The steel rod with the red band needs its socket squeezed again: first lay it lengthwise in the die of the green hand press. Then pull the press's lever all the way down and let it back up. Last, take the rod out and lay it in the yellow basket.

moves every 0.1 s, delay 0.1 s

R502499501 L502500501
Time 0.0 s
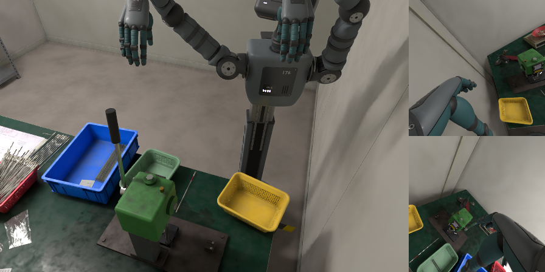C543 R454589433500600500493500400096t515488623i521606624m504606625r487607622l472604602e468587500 L547580423500600500507500600096t515512623i521394624m504394625r487393622l472396602e604568461

Rm500498500
Ri498500500m500481499r500489501l500498501
R501500502i496500500m500456485r500458494l502476507
Ri495500500m502445462r502437467l506446496
Rm502460456r503450448l507439468
Ri498500500l505462455
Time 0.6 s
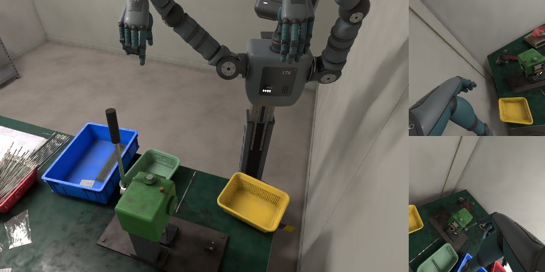C543 R454589433500600500493500400073t515488623i516605624m505547590r489543590l477549597e468587500 L547580423500600500507500600096t515512623i521394624m504394625r487393622l472396602e604568461

Rl501489465
Rm500499494l500500486
Rm500500495r500501495l501500495
R502500501l501501497
R501503500500502499500r500500498l501500498
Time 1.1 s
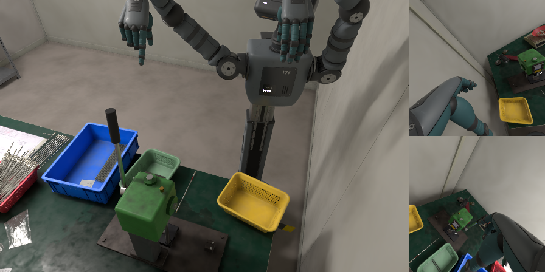C543 R454589433500600500493500400072t515488623i515605624m506544574r490540567l479538561e468587500 L547580423500600500507500600096t515512623i521394624m504394625r487393622l472396602e604568461

R499507499501504498500r500500499l500501499
R496512498502507497500
R495518496503509496500
R494523495504512495500
R494529494505514494500
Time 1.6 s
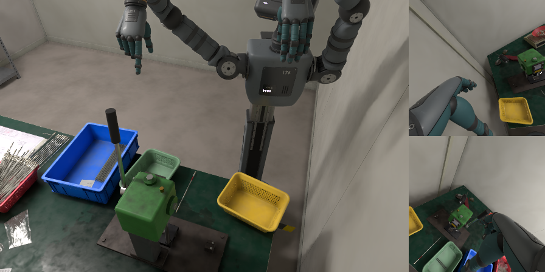C543 R452596431506600504481505402072t515488623i515606624m506543574r490540566l479539560e466590500 L547580423500600500507500600096t515512623i521394624m504394625r487393622l472396602e604568461

R494535492505516494500
R494540492506518494500
R494545492506519494500
R495551492506520494500
R496558494507521495500
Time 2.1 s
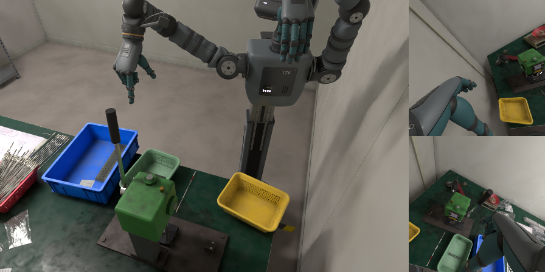C543 R448618426521597510452520415072t515488623i515606624m506543574r490540566l479539560e461597500 L547580423500600500507500600096t515512623i521394624m504394625r487393622l472396602e604568461

R496564497508522497500e487526497
R496566501509522499500e488527497
R496564504509521501500e490525497
R497560507508518504500e492524497
R499557509507515506500e493523496 L502500502
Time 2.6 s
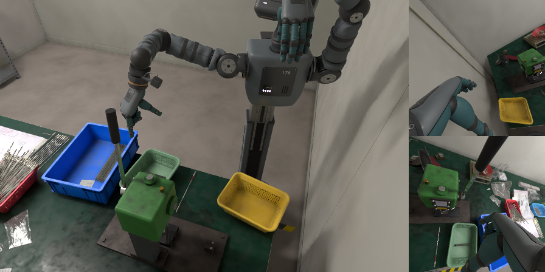C543 R445657426528595516421532448072t515488623i515606624m506543574r490540566l479539560e454613499 L547580423500600500507500600096t515512623i521394624m504394625r487393622l472396602e604568461

R502553509506513507500e494523495
R505550507505511508500e495521492
R509547505504509509500e495522490
R513542503501506509500e496522490
R517537500499504508500e497519489
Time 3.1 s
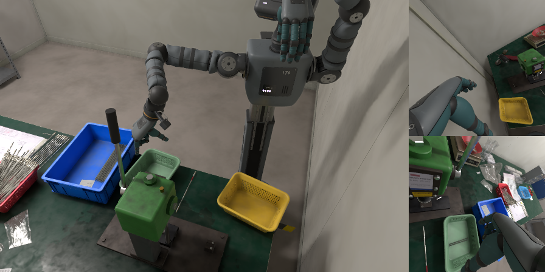C543 R448685429517597519409523466072t515488623i515606624m506543574r490540566l479539560e452624496 L547580423500600500507500600096t515512623i521394624m504394625r487393622l472396602e604568461

R520533499497502508500e497517488
R522529498496500507500e499516487
R524524496494499506500
R525520495493499504500
R526516495493498503500
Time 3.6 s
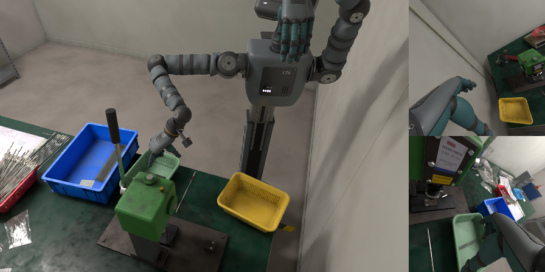C543 R458699427506599511407510465072t515488623i515606624m506543574r490540566l479539560e451631491 L547580423500600500507500600096t515512623i521394624m504394625r487393622l472396602e604568461

R525513496493497502500e500511489
R524510496493497501500e500506489
R522507496493497501500e500505490
R519505497494497500500e501505492
R516504499495498500500e500503494
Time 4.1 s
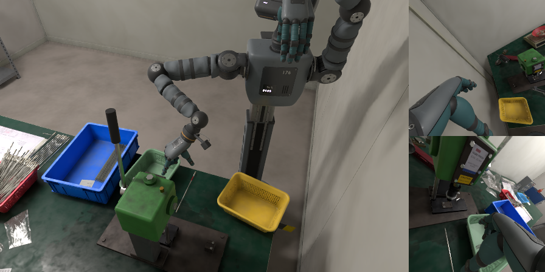C543 R472706423503600497409501459072t515488623i515606624m506543574r490540566l479539560e452637484 L547580423500600500507500600096t515512623i521394624m504394625r487393622l472396602e604568461

R513502500496498499500
R510501500497498499500
R506501500498499500500
hold
R502500501
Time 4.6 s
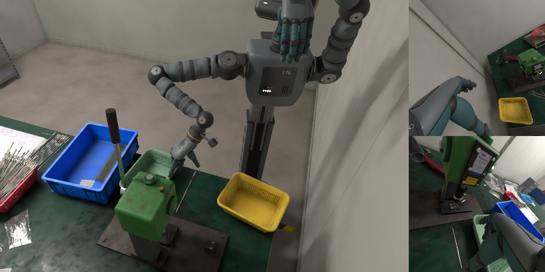C543 R476707423504600492410500457072t515488623i515606624m506543574r490540566l479539560e452638483 L547580423500600500507500600096t515512623i521394624m504394625r487393622l472396602e604568461

hold
R501499501
hold
hold
R501499502
R502498502
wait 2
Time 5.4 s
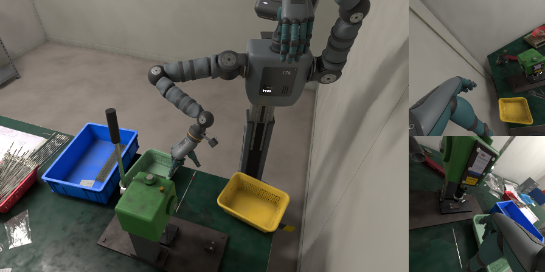C543 R476706423504600492410500457072t515488623i515606624m506543574r490540566l479539560e452638483 L547580423500600500507500600096t515512623i521394624m504394625r487393622l472396602e604568461

hold
R501503501500504500500t500505501i500496501
R501506501500508500500t500510502i500490502
R501508501500510500500t500511501i500489501
R501508501500511500500t500511500i500487496
R501508501500512500500t500510494i500489491
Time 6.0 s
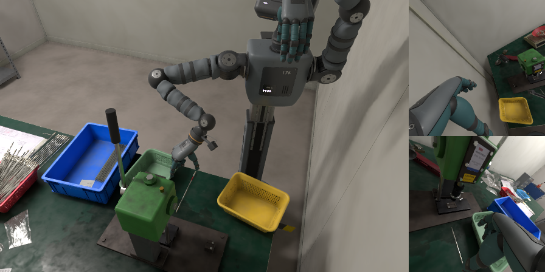C543 R476709423503600492406500466058t515497625i515596626m506543574r490540566l479539560e453640479 L547580423500600500507500600096t515512623i521394624m504394625r487393622l472396602e604568461

R501508501500512500500t500511488i500488484
R501508501500512500500t501511483i501489486
R502508501500511501500t501510487i501490492
R502508501500511501500t501512493i501490498
R501509501500512500500t500511498i501489500
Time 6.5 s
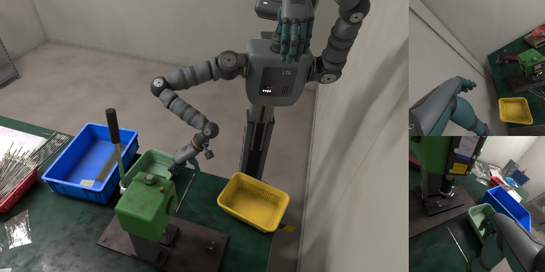C543 R476714423501600491401500488029t517515609i516576608m506543574r490540566l479539560e455646473 L547580423500600500507500600096t515512623i521394624m504394625r487393622l472396602e604568461

R501509501500512500500t501511500i501495500e504505489
R501508501500511500500t501507500i501495500
R501507500500511500500t501505500
R501508501500511500500t499496499i500494498r500500499l500500499
R501509501500511500500t500496499i500498499
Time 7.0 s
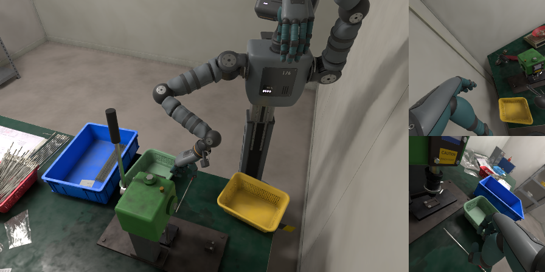C543 R476719423499600492401500511010t518529607i518565608m506543574r490540566l479539560e458649468 L547580423500600500507500600096t515512623i521394624m504394625r487393622l472396602e604568461

R501510501500511500500t500501500
R502510501500510500500t501505498i501496498m500500499r500500499l500500499
R501510501500508500500t500501500i500500501m500500501r500500501l500500501
R501510501500505500500t500501499i500499500m500500501r500500501l500500501
R501510501500504500500t500500501i499502501
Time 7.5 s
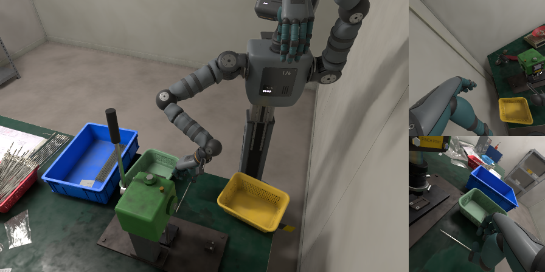C543 R476725423498600492405500531008t518529606i518562607m506543574r490540566l479539559e461654464 L547580423500600500507500600096t515512623i521394624m504394625r487393622l472396602e604568461

R501510501
R501510501
R501510501
R501510501
R501510501
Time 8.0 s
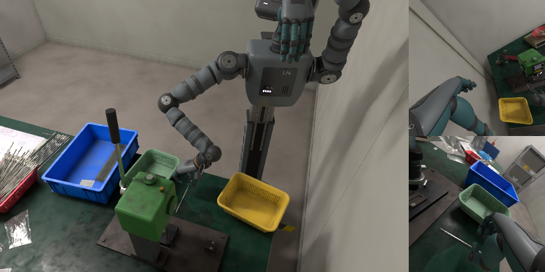C543 R476731423497600492406500533008t518530606i518563608m506543574r490540566l479539560e462657463 L547580423500600500507500600096t515512623i521394624m504394625r487393622l472396602e604568461

R501510501
R501509501
R501507501
R501504501
hold
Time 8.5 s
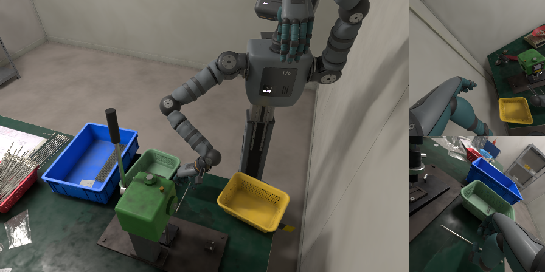C543 R476736423497600492406500533008t518530606i518563608m506543574r490540566l479539560e463659463 L547580423500600500507500600096t515512623i521394624m504394625r487393622l472396602e604568461

hold
hold
R500506501499501500500
R499513502
R499518503
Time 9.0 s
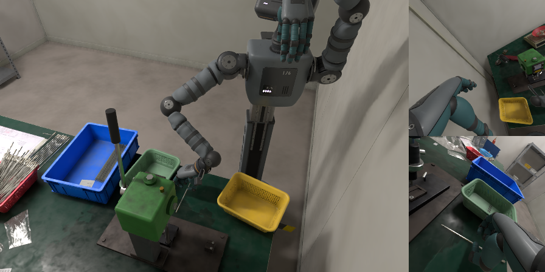C543 R476740423497600492406500534008t518530606i518563608m506543574r490540566l479539560e464661463 L547580423500600500507500600096t515512623i521394624m504394625r487393622l472396602e604568461

R499519502e506506496
R499516502
R500513501
R500510502
R500506501
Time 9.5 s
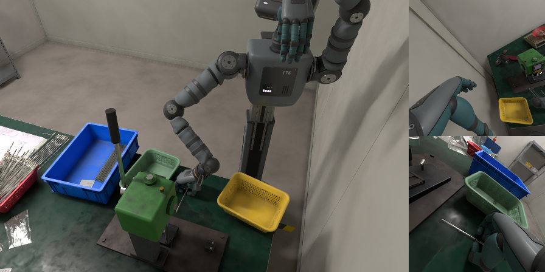C543 R475748424497600492406500534008t518530606i518563608m506543574r490540566l479539560e466663462 L547580423500600500507500600096t515512623i521394624m504394625r487393622l472396602e604568461

hold
R501500501
hold
hold
R501500500
R501501500
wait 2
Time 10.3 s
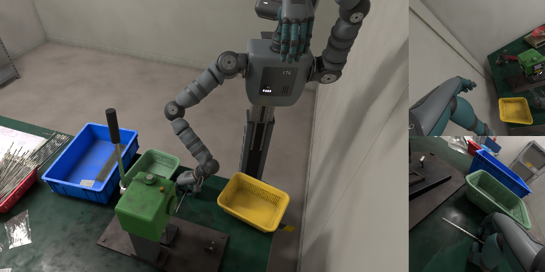C543 R475749424497600492406500534008t518530606i518563607m506543574r490540566l479539560e467664461 L547580423500600500507500600096t515512623i521394624m504394625r487393622l472396602e604568461

hold
Rt500505500i501496500
hold
Ri500496500
Ri500496500
Rt500502500i500496500
Rt500502500i500496500
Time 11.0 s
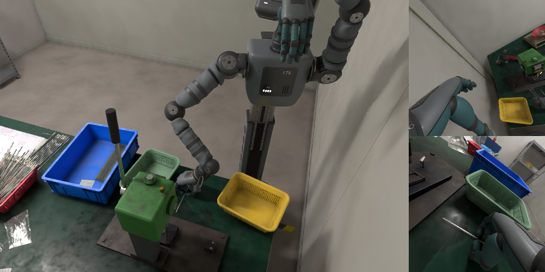C543 R475749424497600491406500534002t517534606i518560607m506543574r490540566l479539560e467664461 L547580423500600500507500600096t515512623i521394624m504394625r487393622l472396602e604568461

Rt500502500i500496500
Rt500502500i500496500
R502500501t500503500i500496500
Ri500496500
Rt500503500i501496500
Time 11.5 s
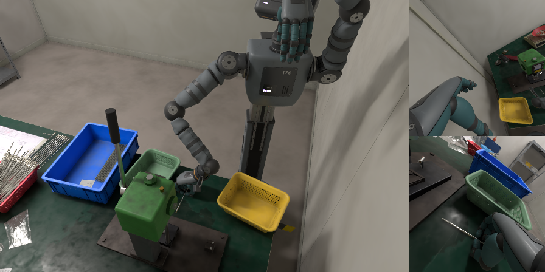C543 R475749424497600491406500534000t517538606i519555608m506543574r490540566l479539560e467664462 L547580423500600500507500600096t515512623i521394624m504394625r487393622l472396602e604568461

Rt500503500
R501501501t500500499i500499499
R501501501t500502498i500497498m500500498r500500498l500500498
Rm500500497r500500497l501500497
Rt501504498i501496498m500500497
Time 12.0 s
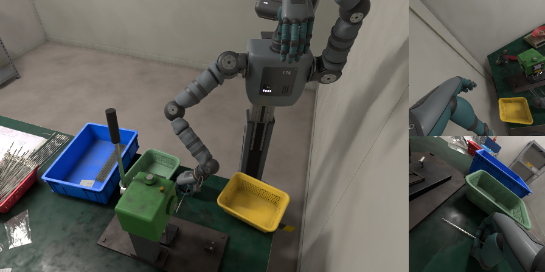C543 R475749424497600491406500534000t517539606i519553607m506543574r490540566l478539559e467664462 L547580423500600500507500600096t515512623i521394624m504394625r487393622l472396602e604568461

Rm500500497r500500497l501501497
Rm500500497r500500497
Rm500500497r500500497l500500498
R501496501m500500497r500500497l500500498
R502489501
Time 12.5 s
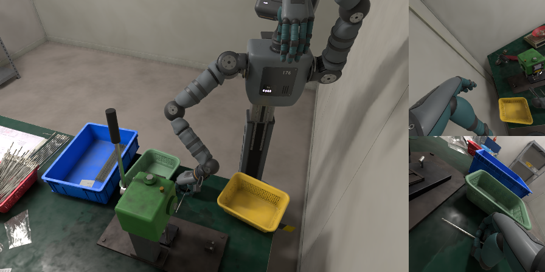C543 R475749424497600492406500534000t518539606i519553607m506543568r490540561l479540555e467664462 L547580423500600500507500600096t515512623i521394624m504394625r487393622l472396602e604568461

R503480500500500501500m500500497r500501497l500501498
R504472500
R504464500m500500497l500501498
R503457500m500501498r499501498
R503458498500496501500
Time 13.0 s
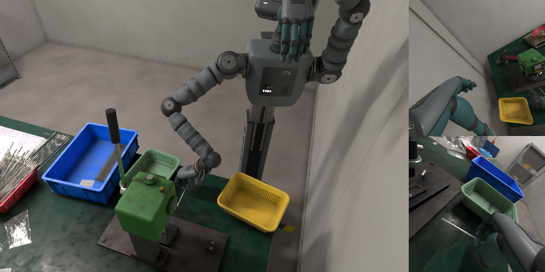C543 R476737424497600491406500534000t518539606i519553608m506543565r491541558l479541552e464659463 L547580423500600500507500600096t515512623i521394624m504394625r487393622l472396602e604568461

R504467493499490503500
R506479489498485504500m500501499r500502499l500501499
R506490488498483505500e501495494
R506497488498483505500
R507499488498482505500
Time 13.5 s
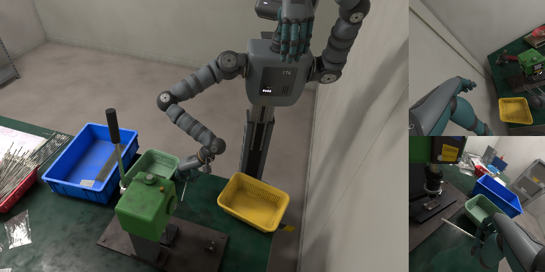C543 R478722418493599488401494511000t518539606i519553608m506545563r490543556l478542551e461653462 L547580423500600500507500600096t515512623i521394624m504394625r487393622l472396602e604568461

R507500488498482505500
R507500488498483505500
R506499488498483505500
R506499488498483505500
R506499488498483505500
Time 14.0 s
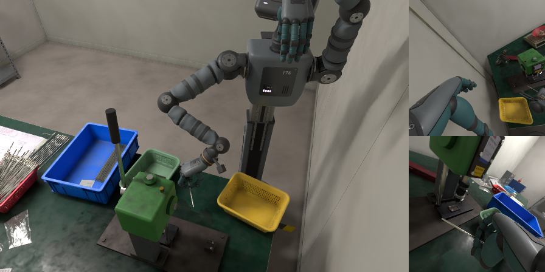C543 R481722411489598481404485478000t518539606i519553608m506545563r490543555l478542550e462654461 L547580423500600500507500600096t515512623i521394624m504394625r487393622l472396602e604568461

R506499488497482505500
R505499489497482505500
R506499489498483505500e498494499
R506499489498483505500
R506499488498483505500
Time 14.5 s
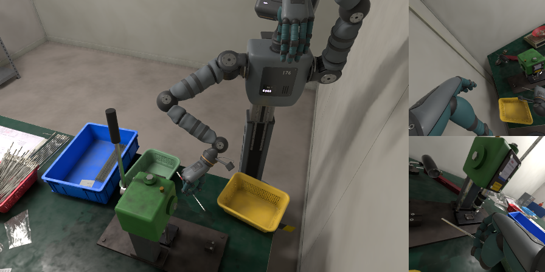C543 R484722404487596474417475451000t518539606i519553608m506545563r490543555l478542550e461653462 L547580423500600500507500600096t515512623i521394624m504394625r487393622l472396602e604568461

R505500488498483505500
R505499488498483505500
R506499488498483505500
R506500488498482505500
R505502487497482505500
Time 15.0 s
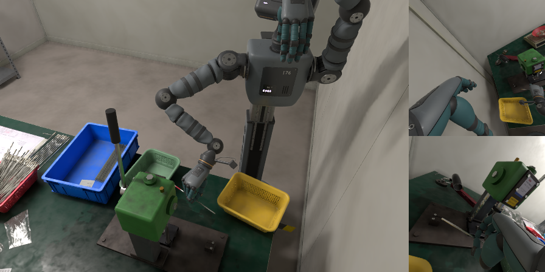C543 R487722396488593466443465426000t518539606i519553608m506545563r490543555l478542550e460651464 L547580423500600500507500600096t515512623i521394624m504394625r487393622l472396602e604568461

R504505485497483505500
R502512483498485504500
R499520481499490502500
R497523483500495501500e510509486
R497519487
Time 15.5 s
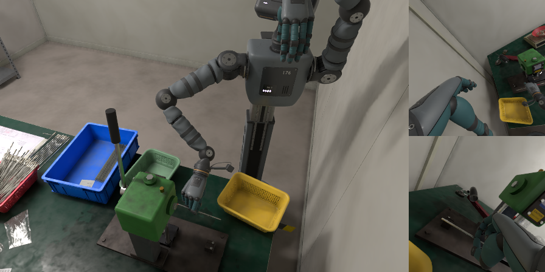C543 R488729386492591460467460415000t518539606i519553608m506545563r490543555l478542550e462653461 L547580423500600500507500600096t515512623i521394624m504394625r487393622l472396602e604568461

R498512492
R500505498
hold
hold
hold
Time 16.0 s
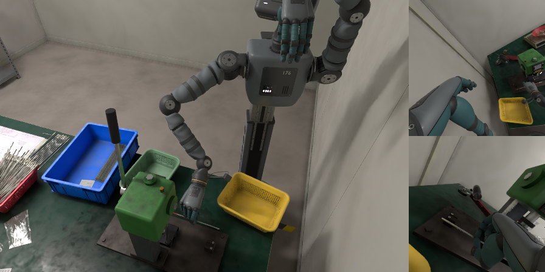C543 R487734383492591460467460415000t518539606i519553608m506545563r490543555l478542550e464655459 L547580423500600500507500600096t515512623i521394624m504394625r487393622l472396602e604568461

R498501494499500500500
R496503488
R495504485500499500500
R494503484500499499500
R494502484499499499500
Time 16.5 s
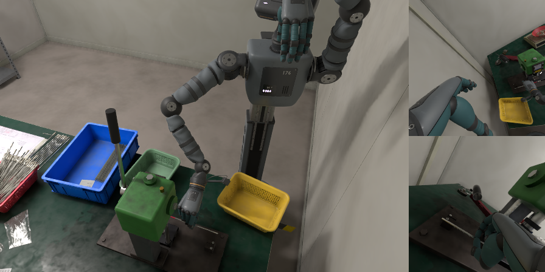C543 R484736377493591459468459414000t518539606i519553608m506545563r490543555l478542550e466657456 L547580423500600500507500600096t515512623i521394624m504394625r487393622l472396602e604568461

R495503485
R496502488
R497501490
R498503494e506501492
R499505497
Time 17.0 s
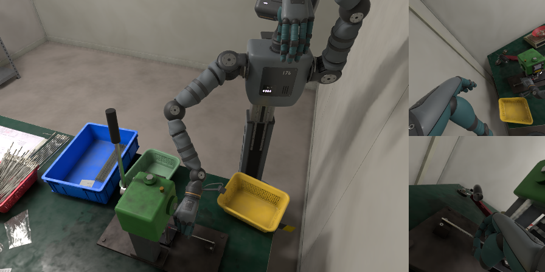C543 R482737370494591459468459414000t518539606i519553608m506545563r490543555l478542550e469658454 L547580423500600500507500600096t515512623i521394624m504394625r487393622l472396602e604568461

R501505499
R501504501
R501502502
hold
hold
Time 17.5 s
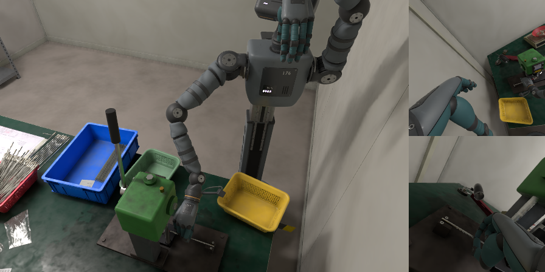C543 R481740369494591459468459415000t518539606i519553608m506545563r490543555l478542550e470660452 L547580423500600500507500600096t515512623i521394624m504394625r487393622l472396602e604568461

Rt500502499
Rt500501500i500499500
Rt500499500i500501500
Ri500502500
Rt500498500i500502500
Rt500497500i500503500m500500501
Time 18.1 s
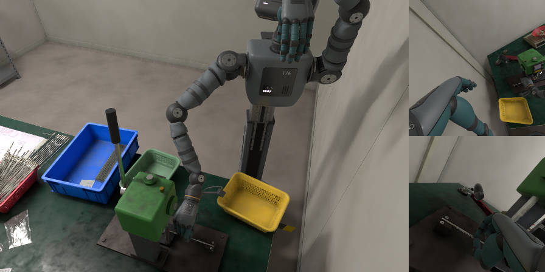C543 R481740369494591459468459415000t518538606i519555608m506545563r490543555l478542550e470660452 L547580423500600500507500600096t515512623i521394624m504394625r487393622l472396602e604568461

Rt500492502i499508500m500499505r500499502l500499501
Rm500499506r500498506l501498505
Rt500496501i499506500m500500506r500498504l501497505
Rt500499499i499502500m500500506r500498507l501499506
Rm500499505
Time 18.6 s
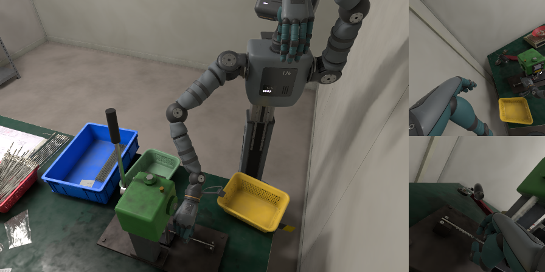C543 R481740369494591459468459415008t518531607i518563608m506544570r490541561l479539556e470660452 L547580423500600500507500600096t515512623i521394624m504394625r487393622l472396602e604568461

Rr500500504
Rm500500502r500500502l500500502
hold
hold
R502494503
R503488506
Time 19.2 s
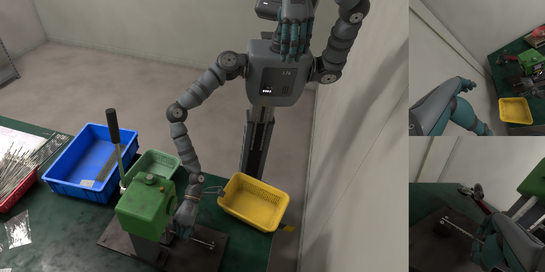C543 R481740369494591459468459415008t518531606i518564608m506544574r490540566l479539559e470660452 L547580423500600500507500600096t515512623i521394624m504394625r487393622l472396602e604568461

R503484508
R504483510
R507480518
R510478528500499499500
R509476536501498496500
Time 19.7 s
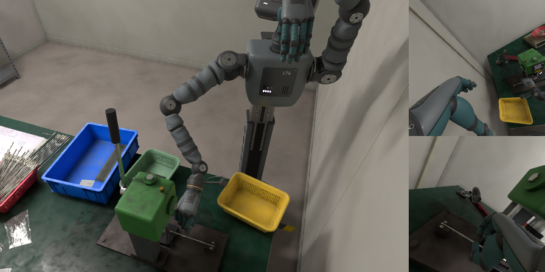C543 R484729378494591459468459414008t518531606i518564608m506544574r490540566l479539559e463653459 L547580423500600500507500600096t515512623i521394624m504394625r487393622l472396602e604568461

R505473540501496492500e478476533
R498467539501495489500
R491463536502495487500
R485460532502495486500
R481458527501496487500
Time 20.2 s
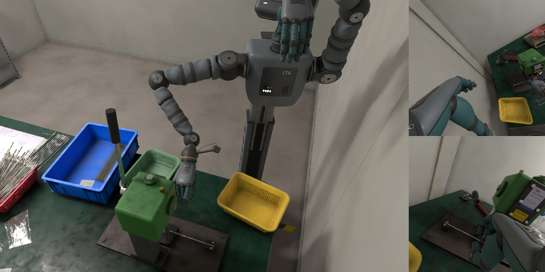C543 R483713396513591461468467411008t518531606i518564608m506544574r490540566l479539559e453641478 L547580423500600500507500600096t515512623i521394624m504394625r487393622l472396602e604568461

R477457523500498488500
R476457519500498488500
R478462515499498489500
R480467511499499491500
R480468509499500492500
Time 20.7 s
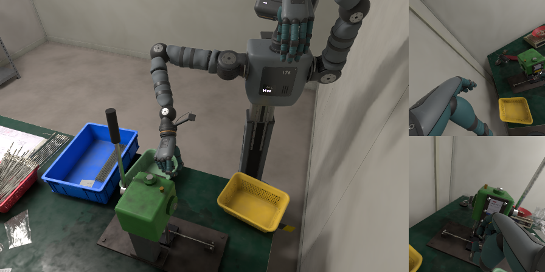C543 R471690407534586462465474410008t518531606i518564608m506544574r490540566l479539559e453627504 L547580423500600500507500600096t515512623i521394624m504394625r487393622l472396602e604568461

R479466507499500491500
R477464506498500491500
R476462506498501490500e510466495
R474458506498501489500
R472456504497500488500
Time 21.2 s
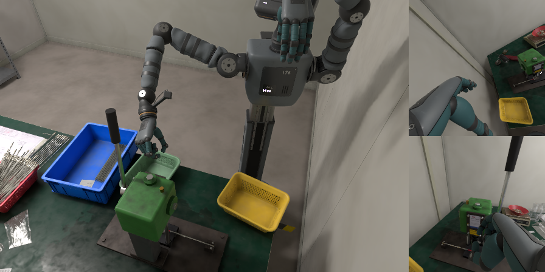C543 R456668410550576459460479411008t518531606i518564608m506544574r490540566l479539559e459603505 L547580423500600500507500600096t515512623i521394624m504394625r487393622l472396602e604568461

R471456502497501488500
R471456500496501488500
R472456498496501487500
R473456496495502487500
R473456494494503486500
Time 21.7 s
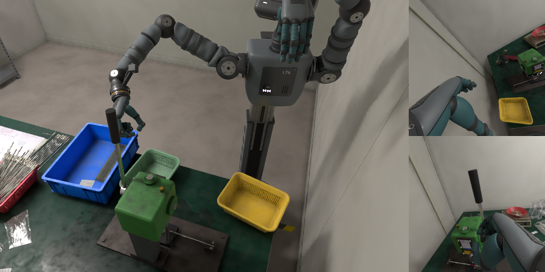C543 R440643409565559453453483413008t518531606i518564608m506544574r490540566l479539559e460598499 L547580423500600500507500600096t515512623i521394624m504394625r487393622l472396602e604568461

R474457491494503485500
R476457488493503485500
R479459485493503485500
R482463484492504486500
R487471486493504488500
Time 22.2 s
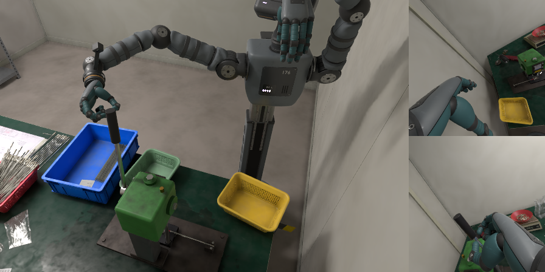C543 R427619400576533444444488418008t518531606i518564608m506544574r490540566l479539559e457605487 L547580423500600500507500600096t515512623i521394624m504394625r487393622l472396602e605568461

R494479489494503491500
R498488494496502495500
R501494499498501498500
hold
hold
